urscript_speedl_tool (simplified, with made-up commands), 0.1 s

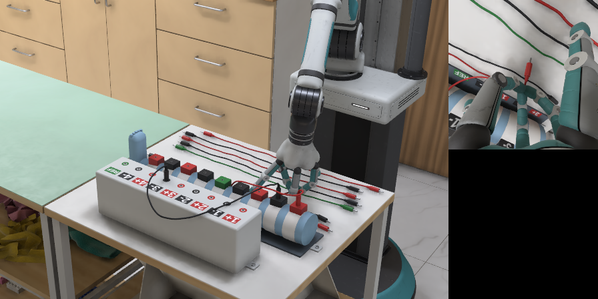R 182 961 1610, -7 100 5, 53 8 -84, 0, tips 0 -7 135, 104 -34 137, 6 4 136, -6 4 136, -102 -33 138. Base. Camera 1006, 1 46 89, 100 -1 0

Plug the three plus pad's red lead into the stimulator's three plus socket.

speedl(in_tool([-0.001, -0.002, -0.004, 0.00, 0.00, 0.00]), a=5)
rq_move(255)
set_thumb([0.000, -0.010, 0.007])
set_index([-0.012, 0.001, 0.005])
set_middle([0.007, 0.019, 0.014])
set_ring([-0.011, 0.005, 0.007])
set_little([0.000, 0.000, 0.000])
set_base([0.000, 0.000, 0.00])
